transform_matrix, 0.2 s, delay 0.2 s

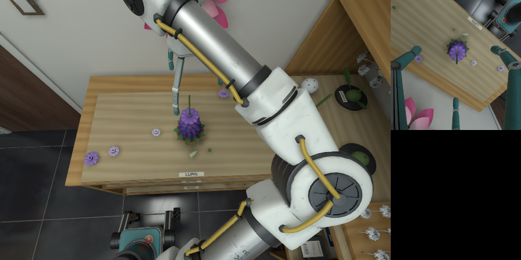R 564 -306 1150, 0 -3 -100, -9 100 -3, 171, tips 0 -91 200, 80 46 200, -80 46 200. Base. Camera 230 -296 1587, 40 -4 -91, -5 -100 2
matrix: -0.996 -0.090 0.005 0.564 -0.091 0.995 -0.031 -0.306 -0.002 -0.031 -1.000 1.150; gripper: 0.171; thumb: 0.000 -0.091 0.200; index: 0.080 0.046 0.200; middle: -0.080 0.046 0.200
base: 0.000 0.000 0.000

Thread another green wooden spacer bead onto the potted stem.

matrix: -0.998 0.068 0.007 0.521 0.068 0.997 -0.029 -0.351 -0.009 -0.029 -1.000 1.099; gripper: 0.138; thumb: 0.000 -0.073 0.200; index: 0.064 0.037 0.200; middle: -0.064 0.037 0.200
